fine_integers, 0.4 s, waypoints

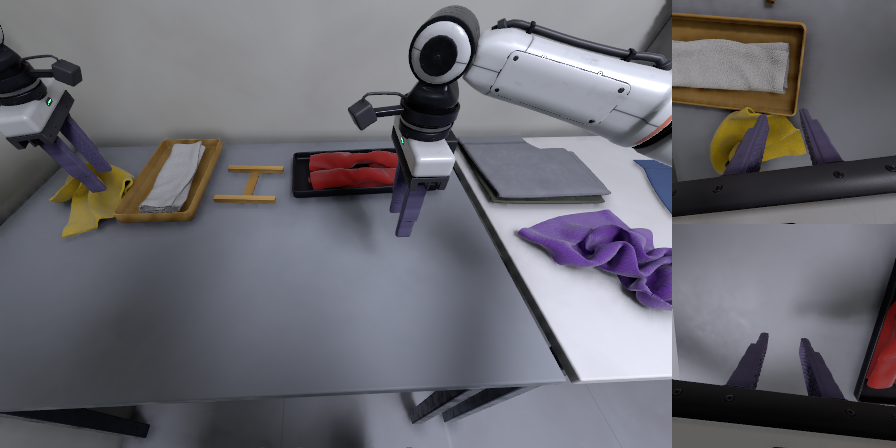R 475 -112 119, 0 0 -100, 100 4 0, 46. L 585 471 124, 10 1 -99, -96 -27 -10, 46. Base. Head 0 48. Camera 149 0 466, 67 0 -74, 0 -100 0
47509,-11235,11867,-21748,-22630,-5,4560,58505,47062,12440,-24510,18494,-1161,4619,0,0,0,-11,8386

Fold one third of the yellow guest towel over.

47510,-11225,11871,-21749,-22630,0,4559,56054,56599,7989,-26289,16933,-197,4619,-1,3,2,-15,8384
